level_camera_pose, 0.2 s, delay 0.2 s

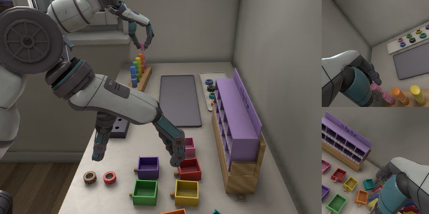R -60 326 346, 0 100 0, 100 0 -2, 119, tips 21 -14 152, 30 130 154, 6 130 155. L -103 399 1145, 4 100 2, -97 4 -26, 12, tips 21 -41 153, 34 -72 154, 9 -74 154. Base. Camera 554, -2 55 84, 100 4 0
R485582336500600500600500498119t500500500i500500500m500500500 L474600536504600502403504474012t500500500i500500500m500500500 B500500500

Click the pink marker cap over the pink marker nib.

L473606535506600504404507474000t500490497i499504498m499505498
